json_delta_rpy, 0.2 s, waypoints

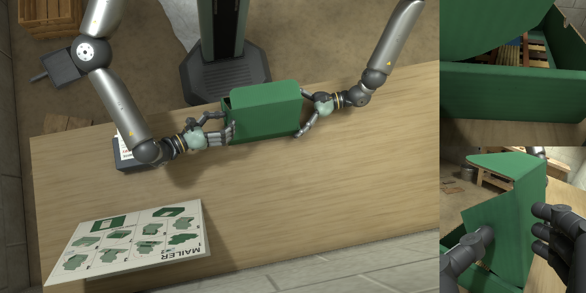R 513 -117 1029, -29 94 -14, 87 33 37, 39, tips 0 -29 145, 23 27 147, 0 27 147, -23 27 147. L 485 122 901, -4 -96 -27, -100 4 1, 126, tips 0 91 135, 23 -96 134, 0 -89 136, -23 -87 138. Base. Camera 780 -193 2009, -19 4 -98, 19 98 0

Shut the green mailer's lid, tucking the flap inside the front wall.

{"right": {"position": {"x": -7.9, "y": 15.8, "z": -4.3}, "rotation": {"roll": -0.4, "pitch": -1.9, "yaw": 0.1}, "thumb": {"thumb_x": 0.0, "thumb_y": -0.1, "thumb_z": -0.1}, "index": {"index_x": 0.0, "index_y": 0.0, "index_z": 0.1}, "middle": {"middle_x": 0.0, "middle_y": 0.2, "middle_z": 0.0}, "ring": {"ring_x": 0.0, "ring_y": -0.5, "ring_z": -0.4}}, "left": {"position": {"x": -0.6, "y": -0.3, "z": 0.0}, "rotation": {"roll": 0.1, "pitch": 0.2, "yaw": 0.0}, "thumb": {"thumb_x": 0.0, "thumb_y": -16.0, "thumb_z": 8.6}, "index": {"index_x": 0.0, "index_y": 5.3, "index_z": 3.8}, "middle": {"middle_x": 0.0, "middle_y": 3.9, "middle_z": 2.0}, "ring": {"ring_x": 0.0, "ring_y": 15.2, "ring_z": 7.0}}, "base": {"forward": 0.0, "left": 0.1, "turn_left": 0.0}}
